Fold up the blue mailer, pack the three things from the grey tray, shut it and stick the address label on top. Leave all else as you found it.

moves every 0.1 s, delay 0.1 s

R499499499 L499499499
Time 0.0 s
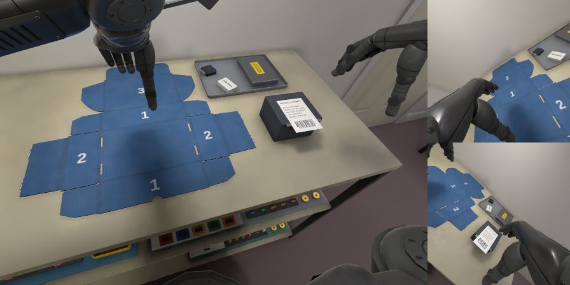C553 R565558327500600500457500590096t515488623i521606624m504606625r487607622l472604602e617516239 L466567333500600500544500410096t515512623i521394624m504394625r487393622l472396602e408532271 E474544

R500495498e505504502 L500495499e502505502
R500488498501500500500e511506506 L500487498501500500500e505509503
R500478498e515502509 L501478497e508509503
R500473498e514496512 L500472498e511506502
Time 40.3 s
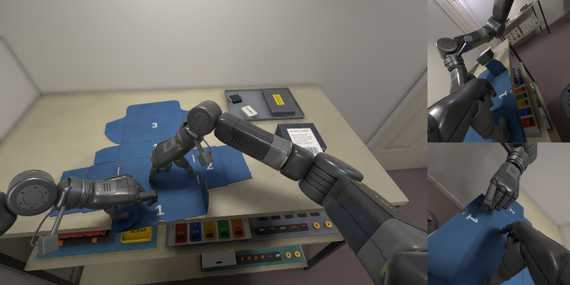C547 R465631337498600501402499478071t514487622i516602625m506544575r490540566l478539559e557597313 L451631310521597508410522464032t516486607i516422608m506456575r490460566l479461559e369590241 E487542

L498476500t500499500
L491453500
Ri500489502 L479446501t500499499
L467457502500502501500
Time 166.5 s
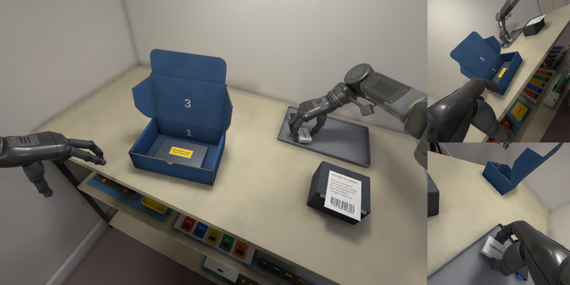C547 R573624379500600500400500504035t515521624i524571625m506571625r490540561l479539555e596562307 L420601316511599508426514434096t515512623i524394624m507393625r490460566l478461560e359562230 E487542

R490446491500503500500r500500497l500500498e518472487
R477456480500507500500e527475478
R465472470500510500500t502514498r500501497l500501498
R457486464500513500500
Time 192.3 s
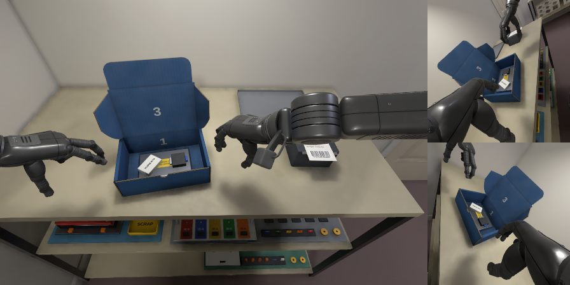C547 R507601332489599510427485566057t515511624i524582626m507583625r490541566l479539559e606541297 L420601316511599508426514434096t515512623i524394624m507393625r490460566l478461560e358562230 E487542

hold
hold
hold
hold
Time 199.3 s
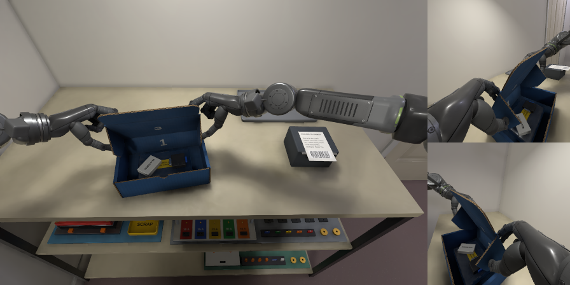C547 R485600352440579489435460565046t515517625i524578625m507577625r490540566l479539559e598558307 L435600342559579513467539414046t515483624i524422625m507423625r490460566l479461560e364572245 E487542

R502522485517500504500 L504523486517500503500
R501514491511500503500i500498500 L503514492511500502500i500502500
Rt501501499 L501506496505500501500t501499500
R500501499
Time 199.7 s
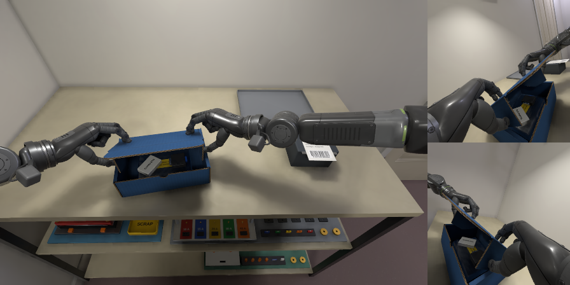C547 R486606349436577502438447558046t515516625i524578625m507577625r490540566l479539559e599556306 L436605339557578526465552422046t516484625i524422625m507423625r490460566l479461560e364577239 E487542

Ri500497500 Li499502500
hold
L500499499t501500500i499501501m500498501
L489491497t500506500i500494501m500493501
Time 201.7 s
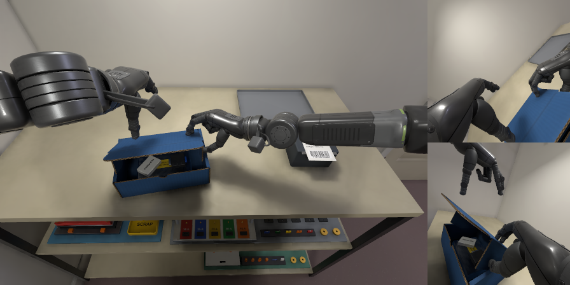C547 R485606349436577501438448558045t515517624i524578625m507577625r490540566l479539559e598556306 L458575341493594533485532407096t515512623i523397625m507394625r490460566l479461560e382544275 E487542

L497499498500500500500
hold
L500499499
Rt501496500i499501500m500504500 L501502496
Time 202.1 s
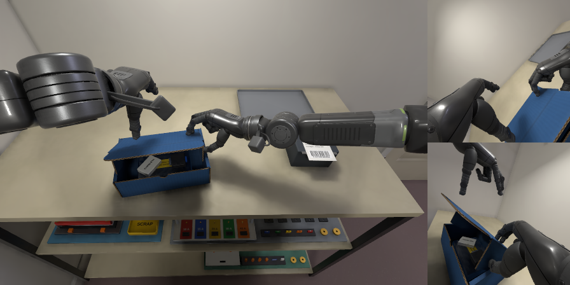C547 R486606349437577501437448558045t515517624i524577625m507577625r490540566l479539559e599556306 L458575341493594533485532407096t515512623i523397625m507394625r490460566l479461560e383544275 E487542

Rt501489501i499508501m500510501 L502513487
Rt501481500i499516500m500515500 L502523480
Rt501480499i500518500m500513500 L502525479
R501497500500499499500t501484498i500511499 L502521483
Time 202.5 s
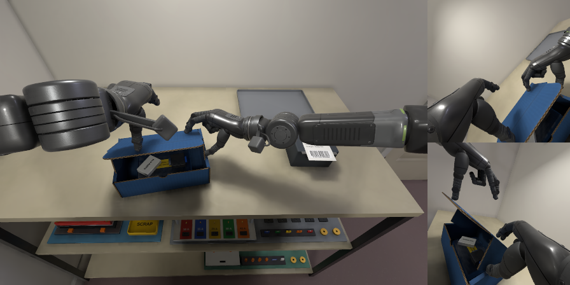C547 R486606349437577501437448558075t516502625i523592625m507591625r490540566l479539559e599556306 L459582335493594534485532407096t516511623i523397625m507394625r490460566l479461560e381548274 E487542

R509492502t500488498i501503500 L502517487501500500500
R519486506499499499500t500497500i501498500e518525483 L502514489502500501500t500502499
R524482508499499498500t499505501e515517484 L502512490503500501500t499503499
R519478519495494492500t499507501 L502519489
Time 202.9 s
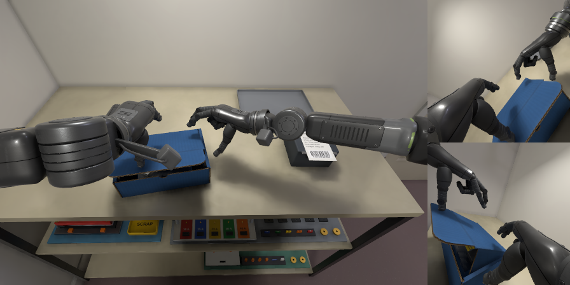C547 R491603351438578500436450558088t516492623i524595625m507594625r490540566l479539559e603563302 L459588331492593535484534407096t515510623i523397625m507394625r490460566l479461560e381551274 E487542

R513475533489489484500t500506501 L501529488e500516501
R498477540491483480500 L501533490e500518501
R483485539497480478500 L500529493t501502499e501516501
R469498532504478478500t500501500 L500521495
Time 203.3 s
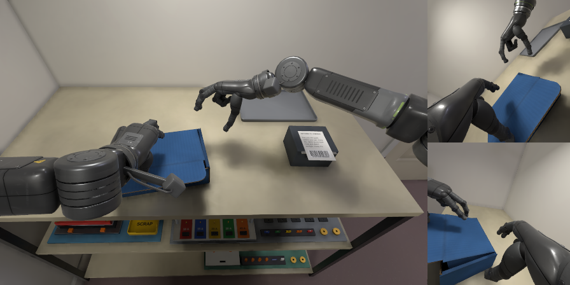C547 R494595363457589482418470549081t515499624i524594625m507594625r490540566l479539559e596563308 L460599328492593536484535408096t514513623i523397625m507394625r490460566l479461560e381557275 E487542

R461507526510477479500 L500515495
R454512519513476482500 L500508496t501501500
R449516512514476485500
R444519502513477490500e421497507 Lt501501500
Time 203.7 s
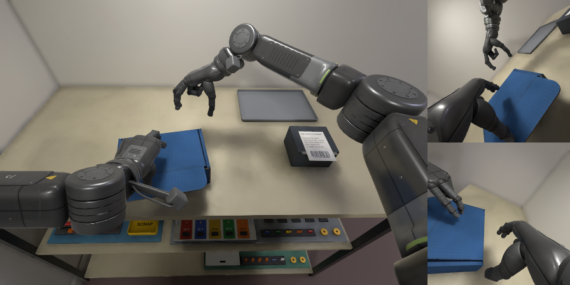C547 R477599374491599487401493512080t515500624i524594625m507594625r490540566l479539559e557557322 L461605326492593536484535408096t515513623i523397625m507394625r490460566l479461560e382561275 E487542

R443523493512478493500e428502499
R453526489510483496500e446508495 Lt501500500
R467530488507489498500
R482533489
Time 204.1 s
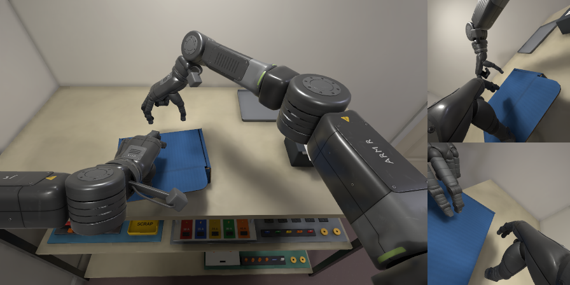C547 R460608372500600498401499488080t515500624i524594625m507594625r490540566l479539559e537558322 L461605326492593536484535408096t516513623i523397625m507394625r490460566l479461560e383561275 E487542

R492533489
R498522492
hold
Lt500499500
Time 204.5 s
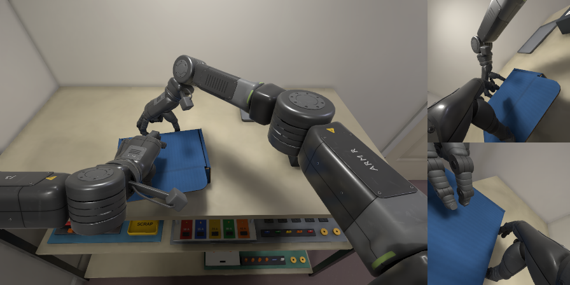C547 R455620368500600500401500486080t515500624i524594625m507594625r490540566l479539559e534565321 L461605326492593536484535407096t515513623i523397625m507394625r490460566l479461560e382561275 E487542

hold
hold
hold
R501499499500499500500
L501499500
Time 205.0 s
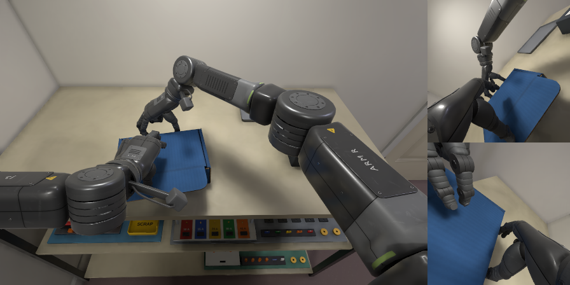C547 R455619368500600500401500486080t515500624i524594625m507594625r490540566l479539559e534565321 L461605326492593536485535408096t515512623i523396625m507394625r490460566l479461560e382561275 E487542

hold
R501498499 L501499500t500499500
hold
hold
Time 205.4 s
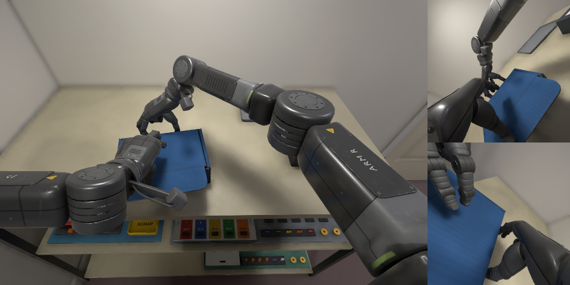C547 R455619368500600500401500485080t515500624i524594625m507594625r490540566l479539559e534565321 L461605327492593536485535408096t515512622i523396625m507394625r490460566l479461560e382561275 E487542

Lt500500499
L501505498501500500500t500502499
R502499497 L502519496502500500500t500504498
R502499496 L502529494505500501500
R502499495 L502525493512500503500
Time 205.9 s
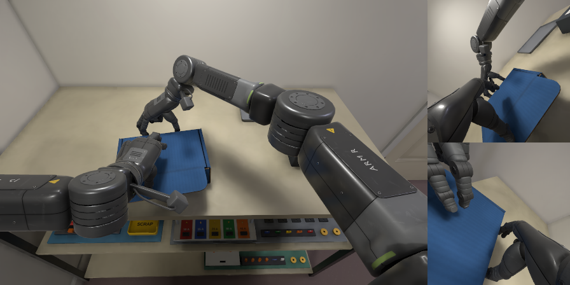C547 R456619368500600500401500485080t515500624i524594625m507594625r490540566l479539559e535565321 L461609326492592538485536408096t514513621i523396625m507394625r490460566l479461560e383566275 E487542

L502517492517500504500e506524500
R501499498 L501510494517500503500e506519500
L500505498509500502500
R500500499 L498498503493500499500
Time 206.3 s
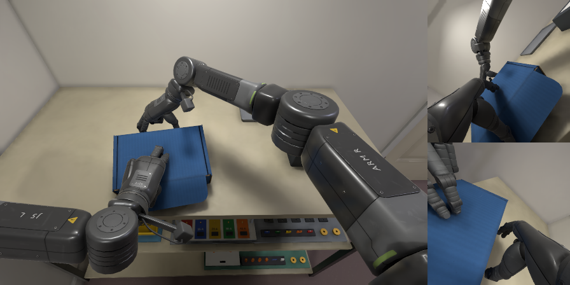C547 R456619367500600500401500485080t515500624i524594625m507594625r490540566l479539559e535566322 L461615324488583554483552417096t515519619i523396625m507394625r490460566l479461560e384573275 E487542

L498490506480500496500t499497501i500498499
L499485503477500495500
L501484497480500495500e495473500
L502486491485500496500
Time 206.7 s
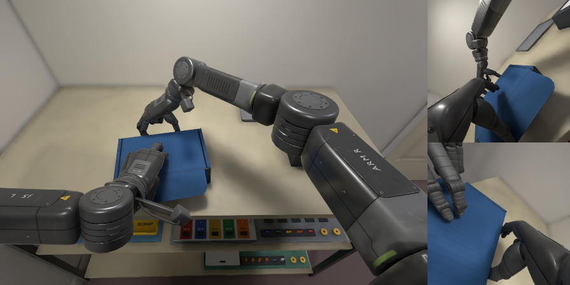C547 R456620367500600500401500485080t515500624i524594625m507594625r490540566l479539559e536565321 L461611324493594532485531406096t514516620i523398625m507394625r490460566l479461560e382564275 E487542

L503491488493500498500
R501498498 L503499488504500501500
L503503491511500503500t501498502
L502503495
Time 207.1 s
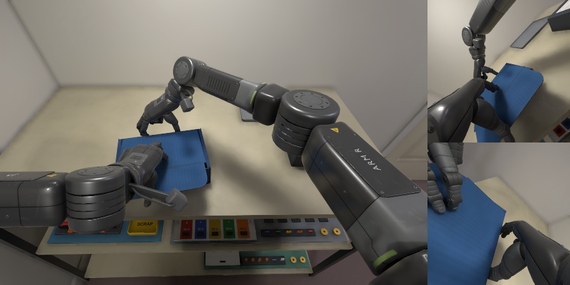C547 R456619367500600500401500485080t515500624i524594625m507594625r490540566l479539559e536565321 L462609320494596527485526405096t514516620i523398626m507394625r490460566l479461560e383563275 E487542

Lt501498502
L501499499501500500500
Lt500499501i501495498
hold
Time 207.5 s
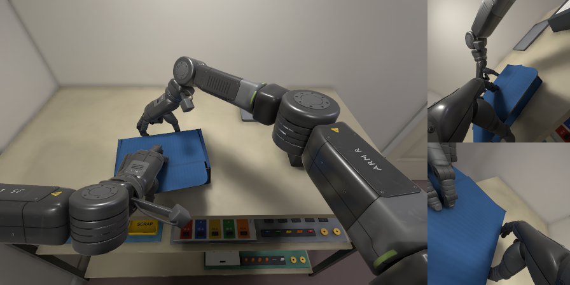C547 R456619367500600500401500485080t515500624i524594625m507594625r490540566l479539559e536565321 L462610320493594532485531406096t515513622i523398625m507394625r490460566l479461560e383564275 E487542

Li501494498
L501500502504500501500i501494498
L501501505509499502500i501494498
L500500509512499503500i500497499
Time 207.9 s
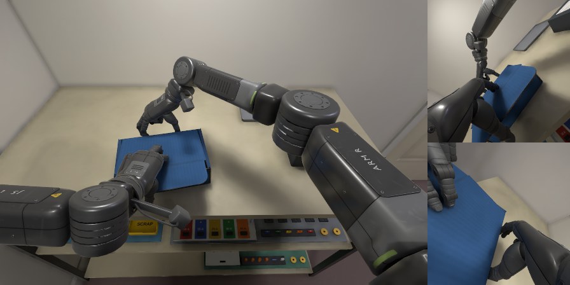C547 R456619367500600500401500485080t515500624i524594625m507594625r490540566l479539559e536565321 L462610320492593536485534407096t515512623i524392624m507394625r490460566l479461560e384566276 E487542

L499497512513499503500e502505502
Ri500499501 L498496513514500503500i499502501e502503501
L497494515514500503500i500503501
L495494519505500502500t500497501i500503501
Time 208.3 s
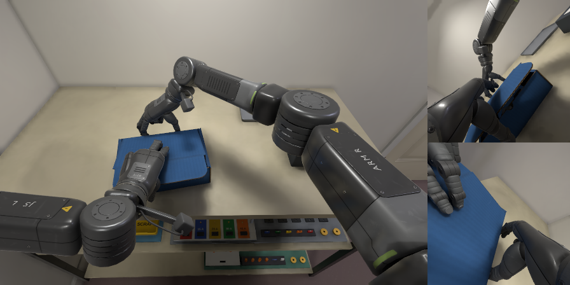C547 R456619367500600500401500486080t514500624i522595626m507594625r490540566l479539559e536565322 L462609326489585552484550415096t516515622i524392623m507394625r490460566l479461560e385568277 E487542

Ri503499500 L494493523493499499500
Ri503499500 L493492526486499497500t499494502
Rt506499500i504499500 L492494529483499496500t498492503e495477498
Rt508499501 L490500531481499495500t496488504r500500504
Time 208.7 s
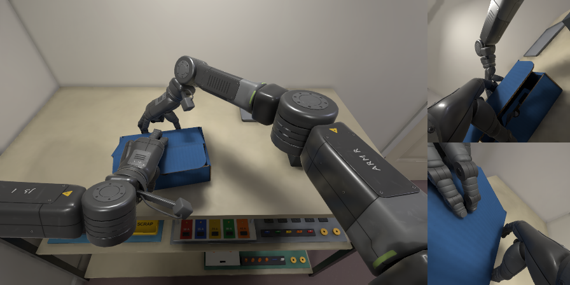C547 R456619369500600500401500488079t508501624i518595625m506594625r490540566l479539559e535565322 L460605332489588545484543411096t518521620i524393624m507394625r490459561l479461560e384561277 E487542

Rt512498501i508498500 L490507533479499495500t495485505r500500504
R501500501500500500500t517496501 L501500501500500500500t494480506i500503501m500501500r500500505
Rt521495501i513496501m502499500 L502503496504500501500t493479506
Rt522496501i511497501 Lt494480505r500501506
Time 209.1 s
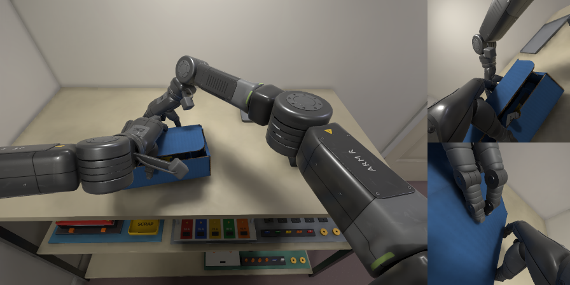C547 R456620370501600499401501489080t509499624i520593625m506595625r490540566l479539559e534565322 L460602334489591540484539409096t516516622i524394624m507394625r490458561l479461560e384559277 E487542

R502500504502501501500t517498500i509499500 Lt496484504r500501507
R502501503501501500500t517498500i509499500 Lt496485504
Rt515499499 Lt496487503r500501508
Lr500502507
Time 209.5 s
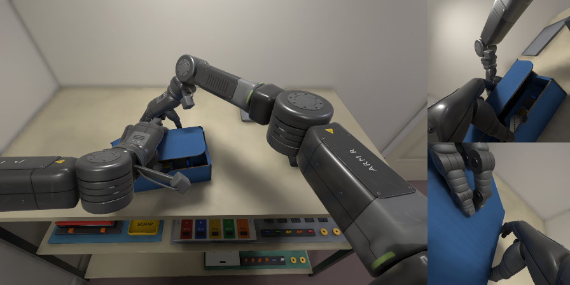C547 R457619372500600501401501490080t516499624i526593625m506595625r490540566l479539559e533565322 L461601334490591540483538409096t515511623i524394624m507395625r490458563l479461560e384558278 E487542

Lt497487503r500503507
Rt511499500i503500501 Lt498489502i500503501
L499504502t498491502m500499500r500503508
Rt510498500i502500500 L500499498t497491502r500502508
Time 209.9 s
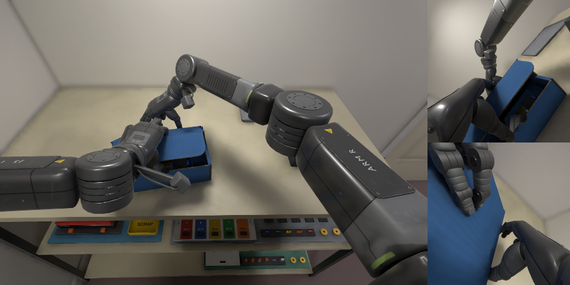C547 R457620372500600501401500489079t517499624i527593625m506595625r490540566l479539559e533565322 L461601334490591540483538409096t515509624i524394624m507395625r490459564l479461560e384558277 E487542

Ri501499500 L500490494496500498500t497493501r500502508
Rt509499500 L499480491494500496500t498494501i500503501
Rt507500500i501500500 L499471493491501495500t499497500i500501500r500501505e493477492
Rt503501500i499500500 L499463497488501496500t500501500i500498500r500500499e497469494
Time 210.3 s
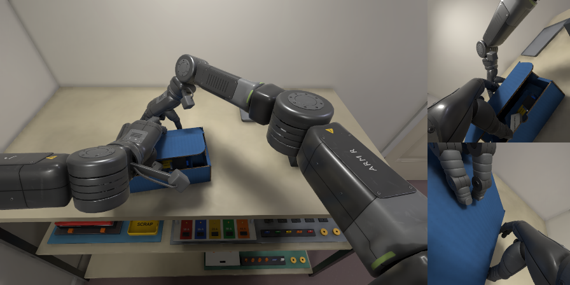C547 R457620370500600500401500488082t522497624i527593626m506595625r490540566l479539559e534565321 L461596331492593536485534407092t513503625i523397625m507394625r490462573l479461560e382553275 E487542

R501499498t500502500i497501500 L499460503489500497500t501506499i500497499r500499496
Rt499502500i497501500 L499463508493500498500t502508499r500499495
Rt497502500 L498473514498500499500t502507498r500499496
Rt496502500 L497485519502500501500r500498497
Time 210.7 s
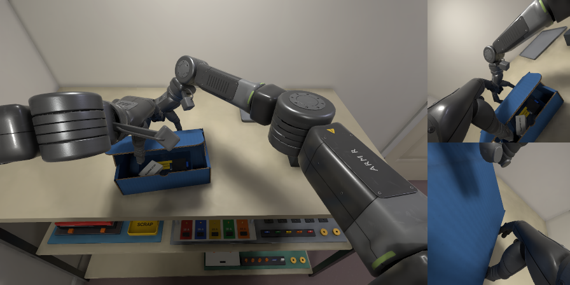C547 R457620370500600500401501489081t522498624i525595626m506595625r490540566l479539559e534565321 L460582333496597524485523404096t514510624i524395624m507394625r490462569l479461560e382544274 E487542

Rt495501500i499500500 L497494516503500501500
Rt495500500 L498498509r500499499
Rt496499500
L500500500501500500500t500495502
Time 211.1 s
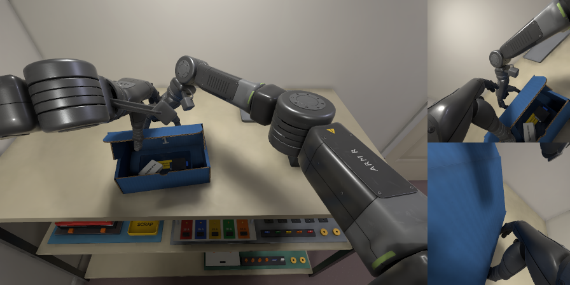C547 R457620370500600501401501489080t516500624i523595626m506595625r490540566l479539559e534565321 L459579338495596526485525404096t515516621i524394624m507394625r490460567l479461560e383544275 E487542

Rt499500500 Lt500494502
Lt500493502
Ri501499499 L500498495501502500500t499493502
L499494491501504500500t499492502
L499487495500503500500
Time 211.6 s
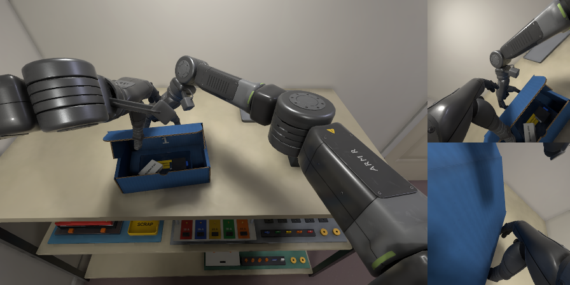C547 R457620370500600500401500489080t515499624i523594625m506595625r490540566l479539559e534565321 L459579337496596527484526405096t516512622i524394624m507394625r490460567l479461560e381544273 E487542

L499483504499501500500t499498500
Ri501501500 L497492520t500502500e504495503
L496507528t500503500
L498521513t500502500
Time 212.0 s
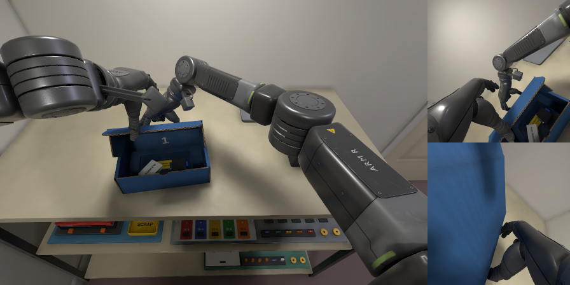C547 R457620370500600501401501489080t515499624i524593625m506595625r490540566l479539559e534565321 L457575342496596526482525405096t515511622i524394624m507394625r490460567l479461560e383542274 E487542

Ri501501501 L502530491502500500500
L504535477503500500500t499496501
L505535474503500500500t500498501
L505534477503500501500e496519498
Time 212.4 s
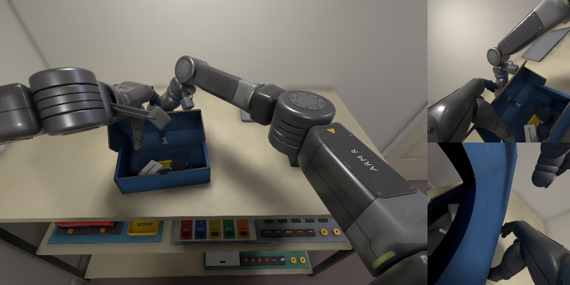C547 R457620370500600500401500489080t515499624i524595626m506595625r490540566l479539559e534565321 L458585340496596527482526405096t515513622i524394624m507394625r490460567l479461560e381548273 E487542

L505534481503500501500e497519499
R503500500 L504533486r500500499e499520500
R503501501500501501500 L502535490e500521500
Ri501499500 L501531496498500500500
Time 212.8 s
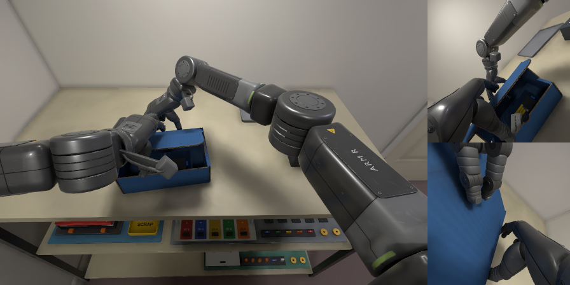C547 R457620371500600501401501489081t515499624i523595626m506595625r490540566l479539559e534566322 L460598332495595532482530407096t516514622i524394624m507394625r490460565l479461560e380556274 E487542

Rt501500500 L500527499497500499500t498497501r500500502
R501500497 L499524502495500499500t498495502
Rt503500500i503498500 L498521503494500499500t497494502r500500503
Rt504500501i504498500 L499513501494499499500t497493502i501503501
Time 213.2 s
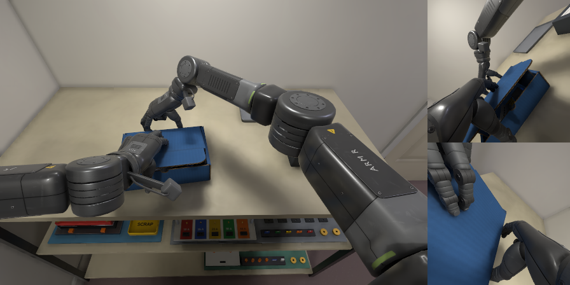C547 R457620372500600501400500491080t512500624i521595625m506595625r490540566l479539559e534566322 L460609330496595530481529406096t517516622i523392623m507393625r490459565l479461560e381563274 E487542

Rt505499501 L499503497494499500500t497492502
Ri505499500 L501496492492500499500t497492502
Rt505500500i505499500 L501495488491500499500i500502501
Rt502500500i502499500m500499500 L502498487497500500500t499497501i500503501
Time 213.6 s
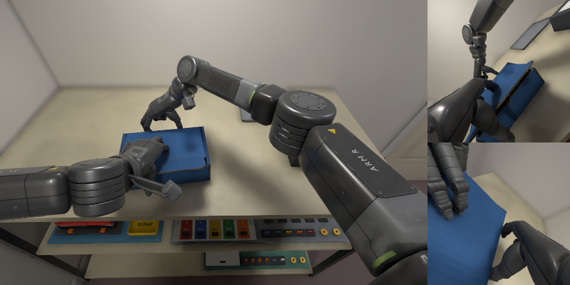C547 R457620371500600500400500491081t515498625i523594625m506595625r490540566l479539559e535566321 L460611327497597524482523404096t514510623i524393623m507393625r490460566l479461560e380562273 E487542

Rt499507501i499497501m500496500r500500498l500500499 L502501488505500502500t500499501m500503501
Rt498501500i499501500m500499500r499500500l500500501 L502502492i500505501e500503500
Ri499501500m500501500l500500501 Lt501502499i500506501e501499501
R501499499t499497499i499502500r500500501l500500501 L501499500500500500500t501503499i500506502
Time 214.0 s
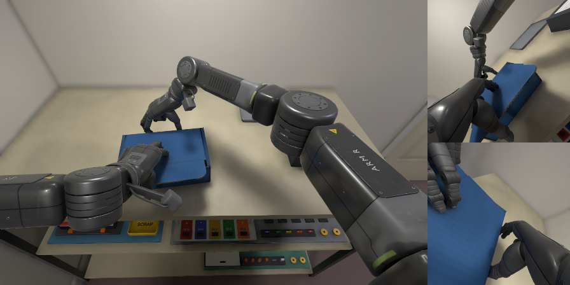C547 R457620371500600500401500490075t516502625i524593626m506592625r490540565l479539559e535566321 L461611323496596526482525405096t514509624i524394624m506393626r490460566l479461560e380563273 E487542

Li500506502
L501499499t500502500i500507503m500500499
Lt501501500i500508502
Ri501500500 Li500508502m500499500
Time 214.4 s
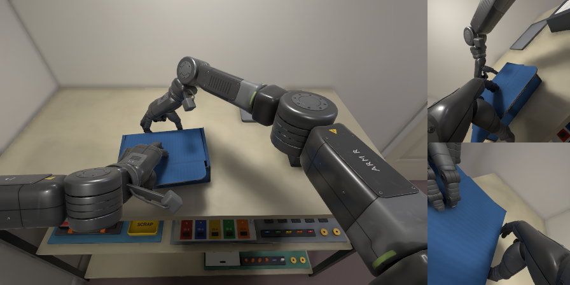C547 R457620371500600500401500490080t515499624i523595626m506594625r490540566l478539560e535566321 L461611323496596526482525405096t515512623i524398625m506395625r490460566l479461560e380563273 E487542

hold
R500498498
hold
hold
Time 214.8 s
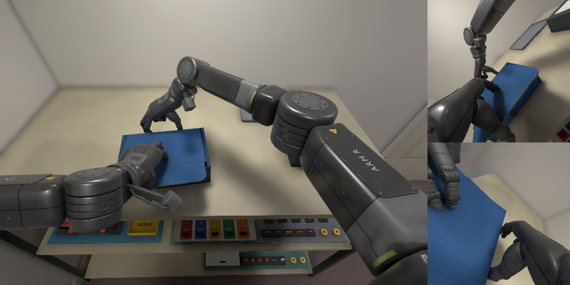C547 R457620371500600501401500490080t515499624i524595626m506594625r490540566l479539560e535566321 L461611323496596526482525405096t516512623i524402626m506393626r490460566l479461560e380563273 E487542

R501499499 Li499502501
Li499502500
Ri500499499 L501495497
L501488494i500501500
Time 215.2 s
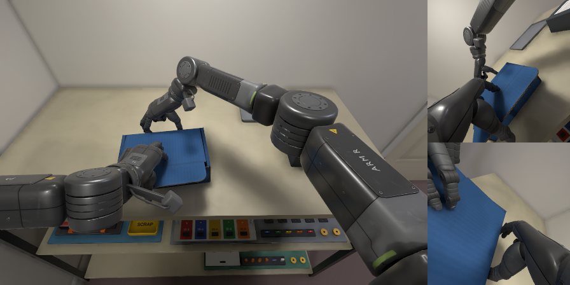C547 R457620371500600501401500490080t515499624i524594625m506594625r490540566l479539560e535566321 L461610323496596526482525405096t516512623i523405627m506393626r490460566l479461560e380563273 E487542

L502476492i501496499
Ri500501500 L503464494500501501500i501492498
L502461502501501502500i501490497e501474502
L500468512503501502500i501491498e501478501
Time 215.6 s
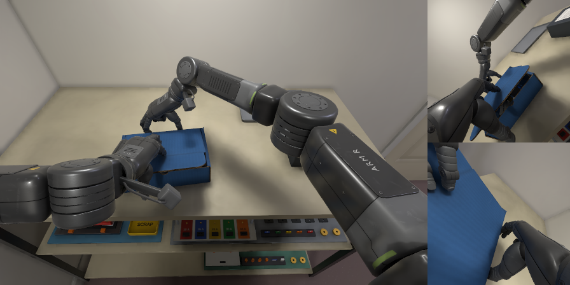C547 R457620371500600500401500490080t515499624i524594625m506594625r490540566l479539560e535566321 L462600321496596526481525405096t516512623i523402627m506393626r490460566l479461560e380558273 E487542

L498484520505500501500i500493498
L497503523506500501500
L498518516505500501500
Ri500500501 L500528504
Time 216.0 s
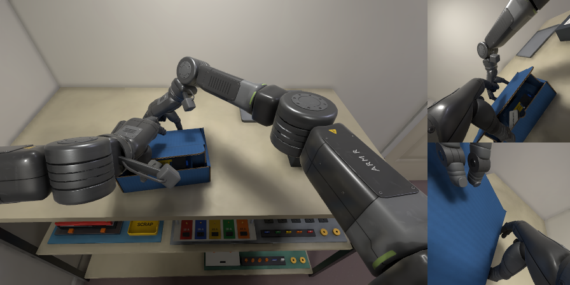C547 R457620371500600500401500490080t515499624i523594625m506594625r490540566l479539560e535566321 L460597329494594532481531407096t516512623i523395624m506393626r490460566l479461560e381554274 E487542

L501532496
L501535495498500499500t499500500e500519499
L501531496503500500500
Ri501499500 L500525496514500503500r500501500
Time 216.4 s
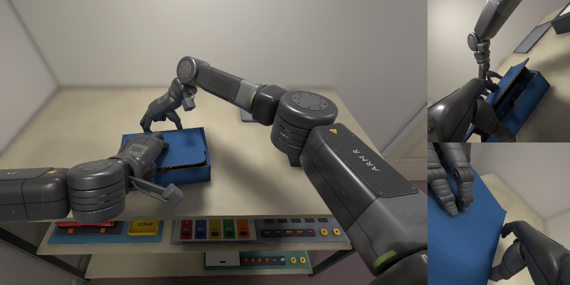C547 R457620371500600501400500490080t514499624i522595626m506594625r490540566l479539560e535566322 L461610329494594534480533408096t516514623i523394624m506393626r490459566l479461560e381564274 E487542

Ri502499500 L500518494521500504500
Ri503499499 L501511494520500503500
L501507495515500502500t499498501i501500500e504517498
L501503497510500501500
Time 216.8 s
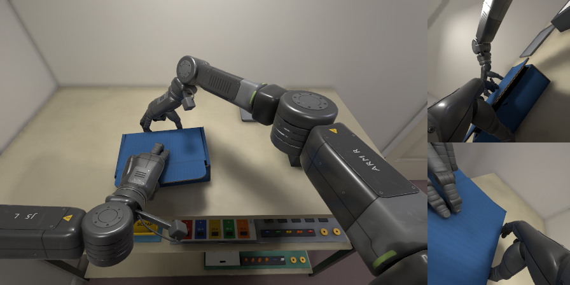C547 R457620371500600500400500490079t515499624i524594625m506594625r490540566l479539560e535566321 L461615327490581557478554419096t515513623i523394624m506393626r490460566l479461560e382575272 E487542

L501498500499500499500
L500492503484499497500
Ri501500501 L500485503475499496500
L500482501474500496500e496463504
